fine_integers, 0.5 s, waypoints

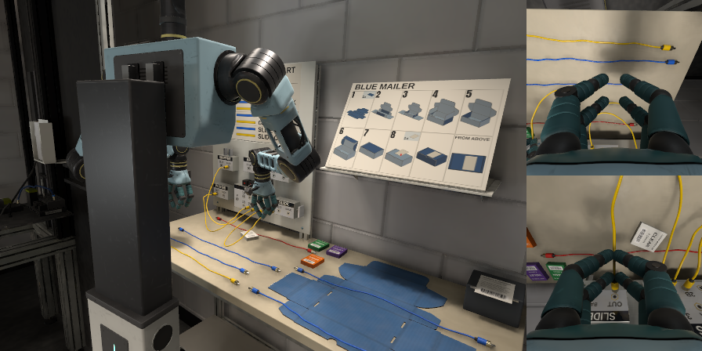R 466 -16 122, 12 -2 -99, 14 99 0, 0, tips 19 -7 130, 19 6 129, -19 8 130, -19 -8 131. L 286 249 155, 0 0 -100, 14 99 0, 14, tips 18 15 131, 19 -15 131, -19 -15 131, -19 15 131. Base. Camera -543 -637 520, 83 52 -21, 54 -84 2
46563,-1564,12204,2181,30081,-132,0,1889,-750,13023,1857,564,12926,-1857,814,13036,-1857,-788,13069,28591,24898,15485,2219,31298,37,1407,1846,1513,13126,1857,-1514,13114,-1857,-1541,13092,-1857,1520,13106,0,0,0

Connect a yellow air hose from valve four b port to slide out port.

48823,-1971,11848,2219,30528,-58,0,1888,-225,12802,1857,-100,12607,-1857,-120,12611,-1857,166,12632,28641,24885,15429,2220,31299,22,1470,1845,1557,13164,1857,-1546,13123,-1857,-1572,13102,-1857,1516,13145,3,27,-7
